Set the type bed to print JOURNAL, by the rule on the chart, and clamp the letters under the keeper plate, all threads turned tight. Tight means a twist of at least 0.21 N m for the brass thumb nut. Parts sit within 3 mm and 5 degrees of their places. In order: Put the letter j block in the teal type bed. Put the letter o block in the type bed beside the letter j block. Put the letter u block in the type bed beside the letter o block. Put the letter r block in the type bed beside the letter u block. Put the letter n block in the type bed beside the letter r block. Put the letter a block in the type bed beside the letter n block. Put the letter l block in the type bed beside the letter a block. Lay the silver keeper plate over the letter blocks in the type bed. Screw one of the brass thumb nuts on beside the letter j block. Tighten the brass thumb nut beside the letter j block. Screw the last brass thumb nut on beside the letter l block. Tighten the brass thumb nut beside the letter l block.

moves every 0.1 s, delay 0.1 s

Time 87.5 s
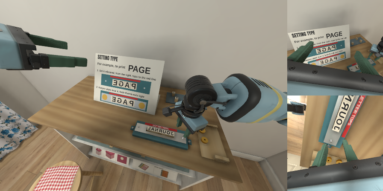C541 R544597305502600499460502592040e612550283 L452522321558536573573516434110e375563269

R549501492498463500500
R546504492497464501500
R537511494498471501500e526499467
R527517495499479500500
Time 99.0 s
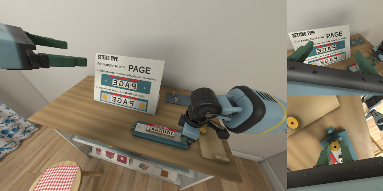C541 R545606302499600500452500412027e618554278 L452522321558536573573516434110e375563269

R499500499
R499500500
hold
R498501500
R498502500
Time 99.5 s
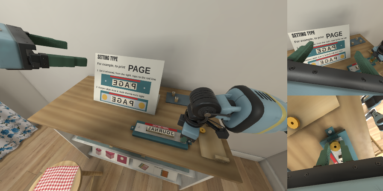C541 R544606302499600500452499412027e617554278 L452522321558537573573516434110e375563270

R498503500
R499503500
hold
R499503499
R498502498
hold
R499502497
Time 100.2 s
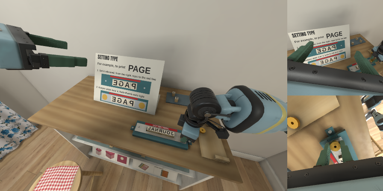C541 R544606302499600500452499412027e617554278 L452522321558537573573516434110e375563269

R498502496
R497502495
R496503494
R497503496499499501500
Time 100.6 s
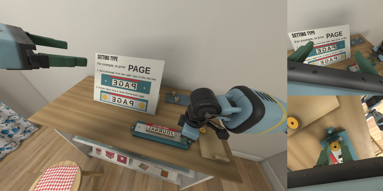C541 R544606302500600501452500412027e617554278 L452522321558537573573516434110e375563269

R499503497
R499503498499499500500
hold
R500502499499500500500
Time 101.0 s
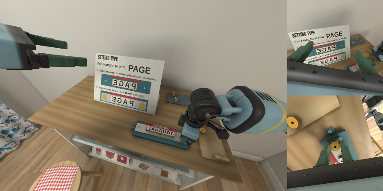C541 R545606302500600501452501412027e617554278 L452522321558536573573516434110e375563269

R500500500
R501499501
R501500501
R501501501
R501502501
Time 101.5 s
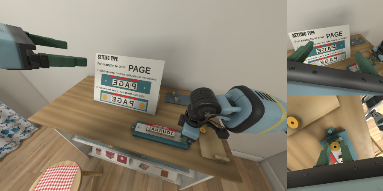C541 R545606302499600500452500412027e618554278 L453522321558536573573516434110e375563270

R501503501
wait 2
R500503501
R499503501
hold
R498502502
R497502502
R496502503
R495502504
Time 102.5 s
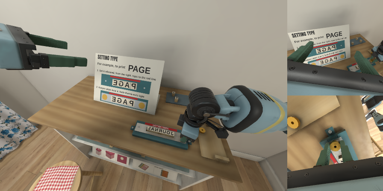C541 R544606302500600499452500412027e616554279 L452522321558536573573516434110e375563270

R496501503
R498499502
R499498501
R501499500
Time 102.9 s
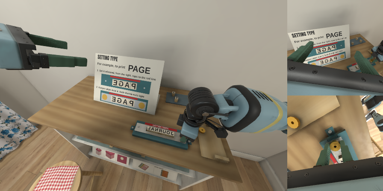C541 R544606302501600499452499412027e616554279 L452522321558537573573516434110e375563270

R501500500
R501502500
R501503500
R501504500
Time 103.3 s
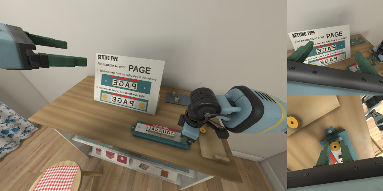C541 R545606302499600500452500412027e618554278 L453522321558536573573516434110e375563270

hold
R500503500
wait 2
R500502500
R500502501
hold
R501502502
R501503503
R501502504
R502502505
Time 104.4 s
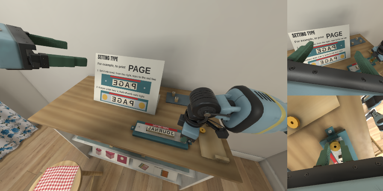C541 R545606302499600500452499412027e617554278 L452522321558536573573516434110e375563270

R503502505
R504502505
R503502503
R503502502
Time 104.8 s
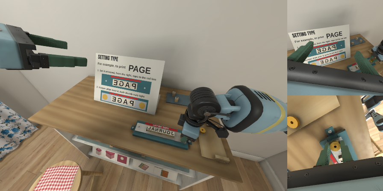C541 R545606302499600499453499412027e618554278 L453522321558536573573516434110e375563270

R502502501
R501502500
R500500499
R500499498
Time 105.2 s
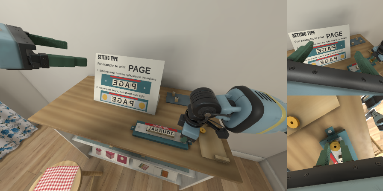C541 R545606302499600500452499412027e618554278 L453522321558536573573516434110e375563270

R499499498
R499501498
R499502498500499500500
R499503498
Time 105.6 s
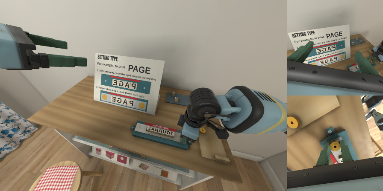C541 R544606302499600500452500412027e617554278 L452522321558537573573516434110e375563269

hold
R500503499
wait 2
R501502498
R502502498
hold
R503503497
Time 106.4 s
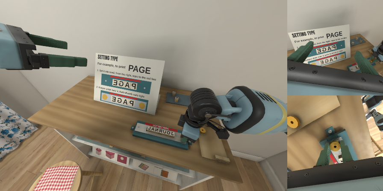C541 R545606302499600500453500412027e618554278 L453522321558536573573516434110e375563269

R504503496
R504503495
R504502495
R503501496
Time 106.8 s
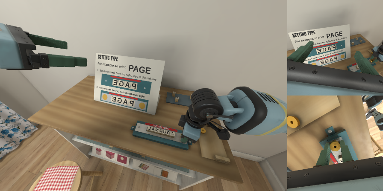C541 R545606302498600501453500412027e619554277 L453522321558536573573516434110e375563269

R502499498
R501499499
R500501500
R500502500
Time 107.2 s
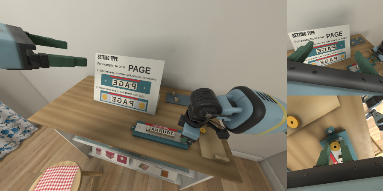C541 R545606302499600500453500412027e618555278 L452522321558537573573516434110e375563269

R500504500
hold
R500503500
R500503500500499500500
R500502500
hold
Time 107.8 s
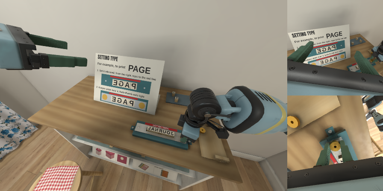C541 R545606302499600500454500411027e618555278 L452522321558536573573516434110e375563269

hold
R500502499
R500502498
R499502498
R498502497
R497503497
R497502496
R496502496499500500500
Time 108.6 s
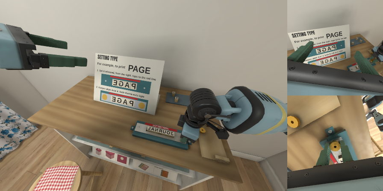C541 R544606302499600501453501412027e617555278 L452522321558537573573516434110e375563269

R496502497
R497502498
R498502499
R499502500
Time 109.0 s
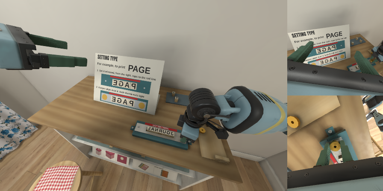C541 R544606302500600501453501412027e617555279 L452522321558537573573516434110e375563269

R500503500
R501502501
hold
R502502501500501500500
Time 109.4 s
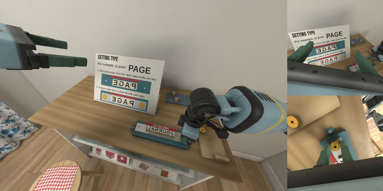C541 R545606302499600500454500411027e617555278 L453522321558536573573516434110e375563270

hold
R501503501
hold
R501502502
R502502503
hold
R502502503500501500500
R502503504501503500500
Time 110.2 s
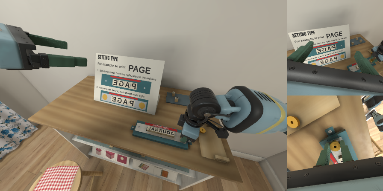C541 R545606302499600500453499412027e618555278 L453522321558536573573516434110e375563270

R502502505501502500500
R502502504501499499500
R502501503
R502500502
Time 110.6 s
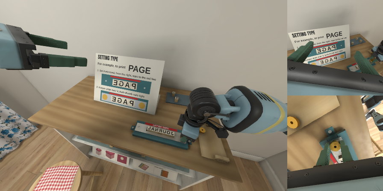C541 R545606302499600499453499412027e618555278 L453522321558536573573516434110e375563270

R501499501
R501499500
hold
R500500500
hold
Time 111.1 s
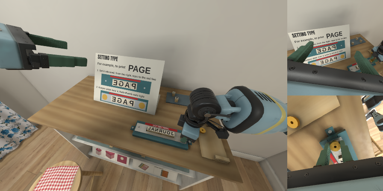C541 R545606302499600500453500412027e617555278 L452522321558536573573516434110e375563269

hold
R500500500501512500500
R500500500501527499500
R500500500501542499500
R500500501502553500500
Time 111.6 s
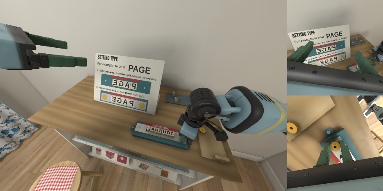C541 R544606302500600500431500428027e617556278 L452522321558536573573516434110e375563269

R500500501502558500500e500501500
R500500501502559500500
R500500501502559500500
R500500501503559501500
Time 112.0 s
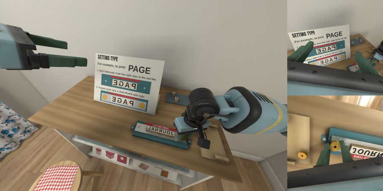C541 R544606302500600500400500505027e617557279 L453522321558536573573516434110e375563269

R501500501503560501500e500502499
R501500501502560501500
R501500501501560501500
R501500501502559501500
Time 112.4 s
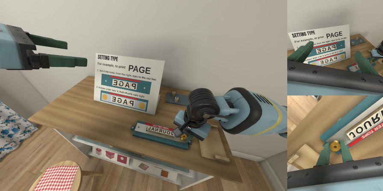C541 R544606302500600500432500573027e617558278 L453522321558536573573516434110e375563269

R501500500502559501500e501502499
R501500500502560501500
R501500500502560500500
R501500500502559500500
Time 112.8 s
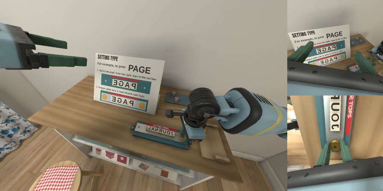C541 R544606302500600500525500597027e616560278 L452522321558536573573516434110e375563269

R501500500502559500500e500502499
R501500500502559500500
R500500500502560500500
R500500500502560500500
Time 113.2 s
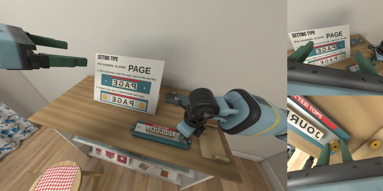C541 R545606302500600500585500552027e616562278 L453522322558536573573516434110e375563269

R500500500502559501500e500503500
R500500500502559501500
R500500500501559501500
R500500500501559501500
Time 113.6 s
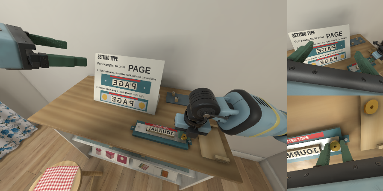C541 R545606302501600501594500467027e616563278 L452522321558537573573516434110e375563270

R499500500501560501500e499504499
R499500500502558501500
R499500500502547501500
R499500500501534501500
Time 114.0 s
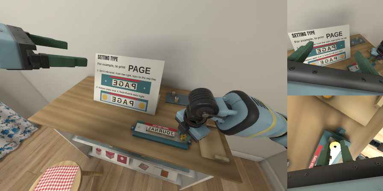C541 R545606302501600500526500404027e615567277 L453522322558537573573516434110e375564269

R499500500501518501500
R499500500501506501500
hold
hold
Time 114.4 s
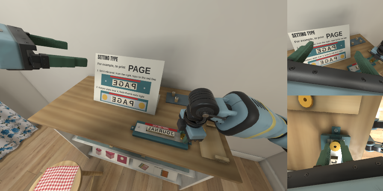C541 R545606302501600500503500400027e615567277 L452522322558537573573516434110e375564269

R499500500500488500510
R499500500500473500508e503491501
R500500500499458500500e505482502
R501500500499447500500
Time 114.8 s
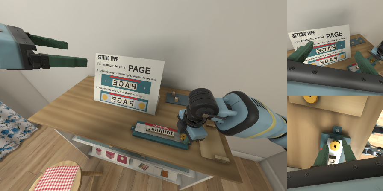C541 R544606302501600500522500402036e615566277 L452522321558536573573516434110e375563269

R500500500499442500500
R500500500499441499500e501494501
R500500500499441499500
R500500500499441499500
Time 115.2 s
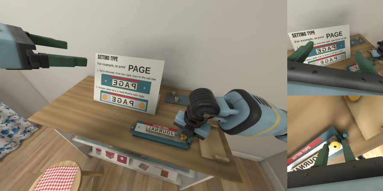C541 R545606302500600501591500460035e616561278 L452522321558536573573516434110e375563269

R500500500498440499500
R500500500498441499500
R500500500499441500500e501492500
R500500500499441500500
